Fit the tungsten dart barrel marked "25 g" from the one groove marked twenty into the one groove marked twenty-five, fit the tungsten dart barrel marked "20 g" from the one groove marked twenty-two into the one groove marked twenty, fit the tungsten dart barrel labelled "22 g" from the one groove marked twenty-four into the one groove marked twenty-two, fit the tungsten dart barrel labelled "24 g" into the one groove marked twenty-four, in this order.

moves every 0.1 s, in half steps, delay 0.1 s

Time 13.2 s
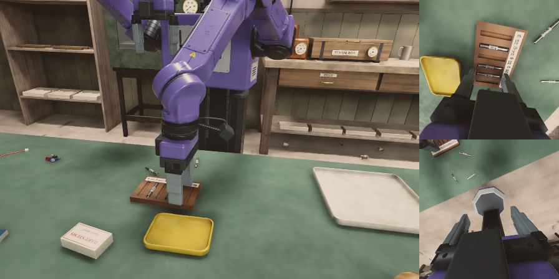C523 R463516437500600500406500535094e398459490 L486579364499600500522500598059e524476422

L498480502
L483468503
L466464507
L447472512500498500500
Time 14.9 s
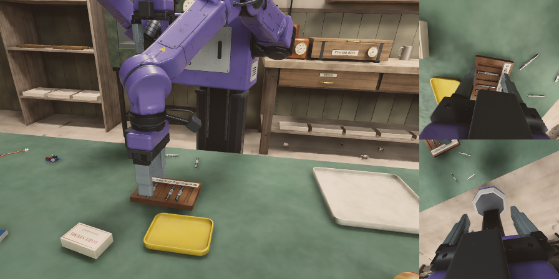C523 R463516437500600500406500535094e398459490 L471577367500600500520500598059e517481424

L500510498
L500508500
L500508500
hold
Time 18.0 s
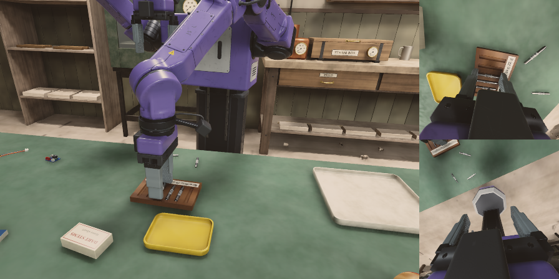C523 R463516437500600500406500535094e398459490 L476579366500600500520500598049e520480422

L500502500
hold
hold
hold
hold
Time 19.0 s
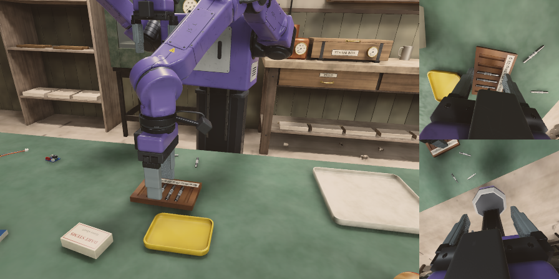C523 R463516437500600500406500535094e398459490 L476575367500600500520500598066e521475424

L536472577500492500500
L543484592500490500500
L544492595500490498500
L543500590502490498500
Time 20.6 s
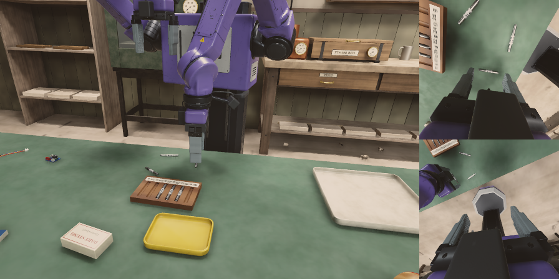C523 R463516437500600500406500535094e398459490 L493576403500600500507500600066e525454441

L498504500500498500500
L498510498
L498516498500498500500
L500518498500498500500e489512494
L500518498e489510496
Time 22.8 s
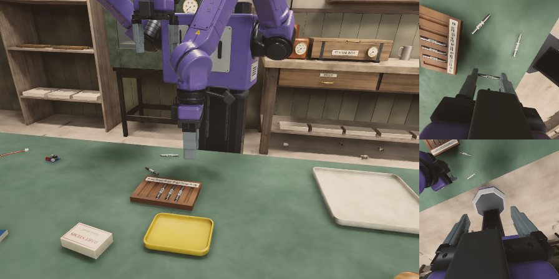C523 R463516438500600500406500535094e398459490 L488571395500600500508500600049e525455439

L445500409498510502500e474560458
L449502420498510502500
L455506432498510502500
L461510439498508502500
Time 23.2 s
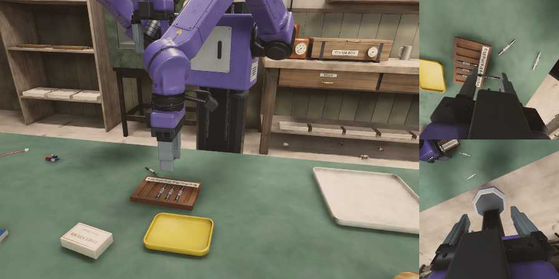C523 R463516437500600500406500535094e398459490 L478570378500600501515499599049e521466431

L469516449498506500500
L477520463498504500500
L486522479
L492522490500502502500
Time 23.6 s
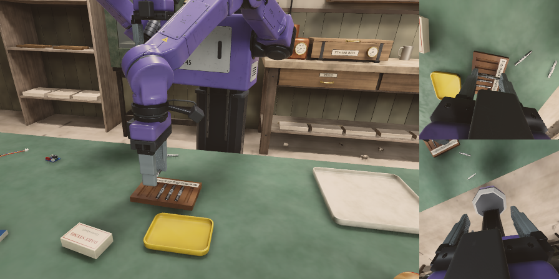C523 R463516437500600500406500535094e398459490 L472574368500600500519499598049e518479424

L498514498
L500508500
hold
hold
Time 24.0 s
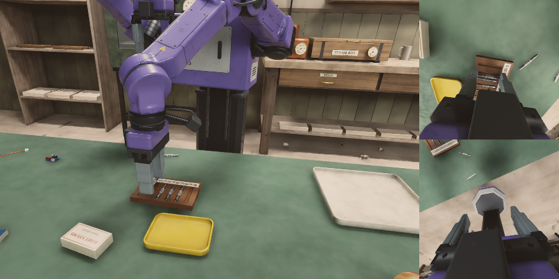C523 R463516437500600500406500535094e398459490 L471576367500600500520500598049e518480423

hold
L500504500
L500510500500498500500
L500514500
L500512500
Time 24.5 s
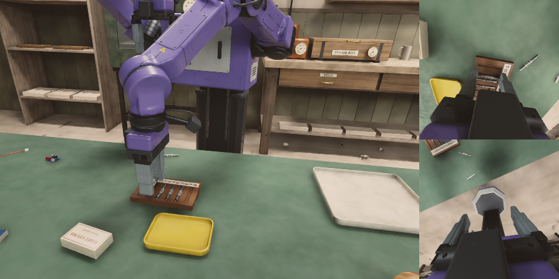C523 R463516437500600500406500535094e398459490 L471577367500600500520500598049e517481423

L502508500
L502504500
hold
hold
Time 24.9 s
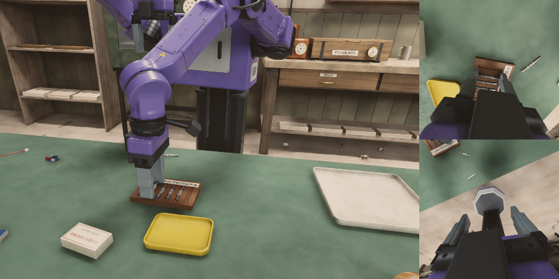C523 R463516437500600500406500535094e398459490 L471579367500600500519500598049e517482423

L500500500500500500517
hold
hold
L500500500
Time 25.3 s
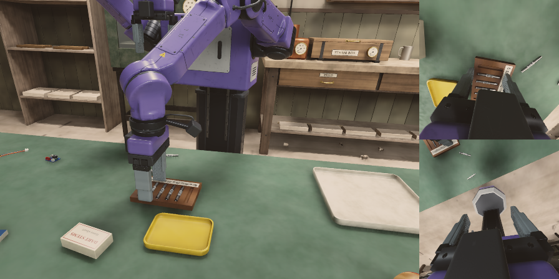C523 R463516437500600500406500535094e398459490 L471579367500600500519500598066e517482423

hold
L500494500
L500484500
L500466500
L500450500
L500430500
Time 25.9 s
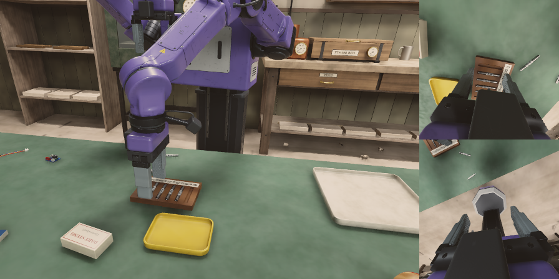C523 R463516437500600500406500535094e398459490 L471575367500600500519500598066e518479424

L500420500
L500418500
L500426502
L500446500
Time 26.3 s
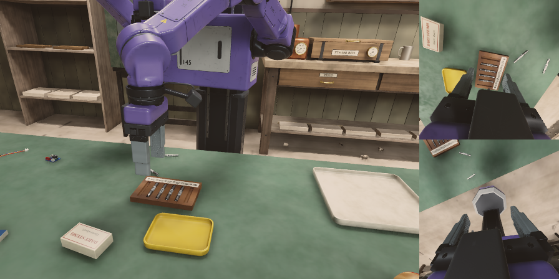C523 R463516437500600500406500535094e398459490 L471560367499600500519500598066e521471427

L500464500
hold
L500494500
hold
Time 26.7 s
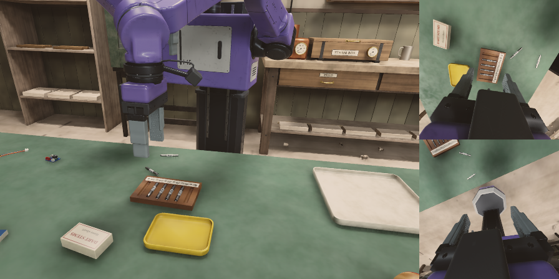C523 R463516437500600500406500535094e398459490 L471554367499600500519500598066e521470427

hold
hold
hold
hold
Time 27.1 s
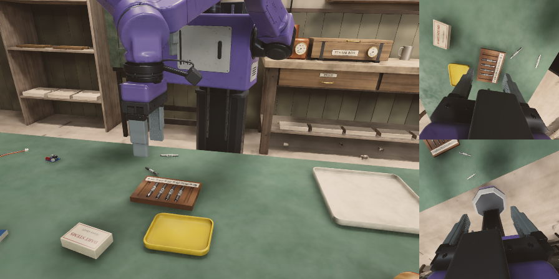C523 R463516437500600500406500535094e398459490 L471554367500600500519500598066e521470427

hold
hold
hold
hold
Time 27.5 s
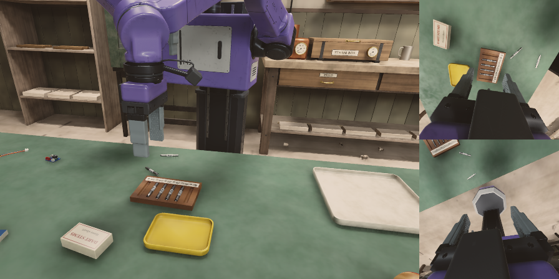C523 R463516437500600500406500535094e398459490 L471554367500600500519500598066e521470427

done
